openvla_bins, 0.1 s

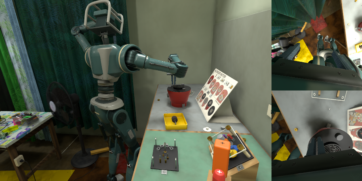R 319 -64 1339, 8 95 31, 98 -1 -22, 8. L -222 -422 1435, 8 95 30, 69 17 -70, 110. Base. Camera 541, -8 -95 -30

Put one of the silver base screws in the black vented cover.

128 129 129 128 128 128 0 128 128 128 128 128 128 255 128 128 128
